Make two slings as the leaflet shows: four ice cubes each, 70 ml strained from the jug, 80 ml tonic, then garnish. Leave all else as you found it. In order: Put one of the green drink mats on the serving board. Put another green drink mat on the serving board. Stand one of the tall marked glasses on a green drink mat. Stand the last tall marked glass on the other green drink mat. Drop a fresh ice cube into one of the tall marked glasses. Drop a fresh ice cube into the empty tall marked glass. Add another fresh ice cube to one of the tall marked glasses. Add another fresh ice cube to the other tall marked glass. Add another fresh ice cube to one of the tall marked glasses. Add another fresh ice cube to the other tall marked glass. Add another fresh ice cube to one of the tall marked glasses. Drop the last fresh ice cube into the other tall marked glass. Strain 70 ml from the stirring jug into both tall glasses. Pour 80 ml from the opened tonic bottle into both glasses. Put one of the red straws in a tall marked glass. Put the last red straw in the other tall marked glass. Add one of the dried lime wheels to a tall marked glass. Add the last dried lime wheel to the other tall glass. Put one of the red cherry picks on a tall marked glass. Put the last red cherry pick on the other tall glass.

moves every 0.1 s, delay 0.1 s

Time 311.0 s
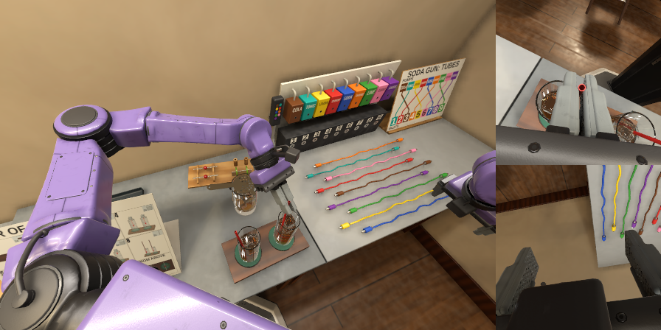C551 R629606299547586518465500594094e630547211 L529613302546567441422499438007e421565321 E520551

L498527500496499492500
L499524499498500492500
L500518498500500494500
L500513498500500496523
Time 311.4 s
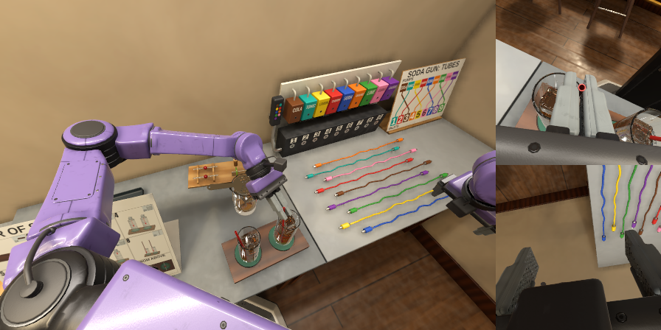C551 R629606299547586518465500594094e630547211 L528623302552558438422503437007e419573320 E520551

hold
L500503500500500499500
hold
hold
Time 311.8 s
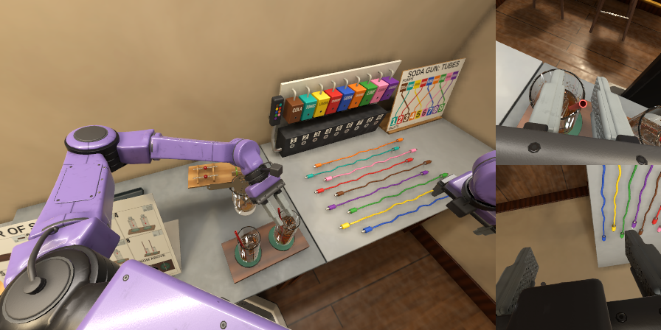C551 R629606299547586518465500594094e630547211 L528626302554556438422506437030e418576320 E520551

hold
hold
hold
hold
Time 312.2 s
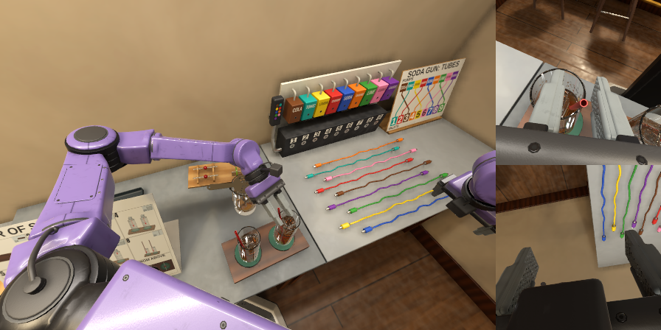C551 R629606299547586518465500594094e630547211 L528626302554556438422506437030e418576320 E520551

L498495502
L496489505500499500500
L492481513500497501500
L488476523501493503497
